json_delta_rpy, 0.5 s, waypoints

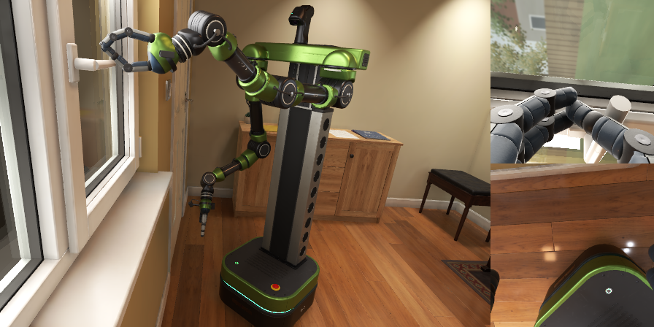R 352 -221 530, 8 0 -100, -69 -72 -6, 126, tips 0 -75 146, 12 74 147, -12 74 147. L 976 94 1352, 94 -35 2, 2 -1 -100, 0, tips 0 3 143, 12 -5 146, -12 -5 146. Camera 1334 778 1360, -75 -58 -32, -64 76 10

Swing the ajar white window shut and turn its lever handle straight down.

{"right": {"position": {"x": -0.1, "y": 0.4, "z": -16.4}}, "left": {"position": {"x": 1.4, "y": -1.7, "z": -3.1}, "rotation": {"roll": -0.2, "pitch": 0.0, "yaw": 0.1}, "thumb": {"thumb_x": 0.0, "thumb_y": 0.1, "thumb_z": 0.3}, "index": {"index_x": 0.0, "index_y": 1.4, "index_z": -0.1}, "middle": {"middle_x": 0.0, "middle_y": 1.4, "middle_z": -0.1}}}
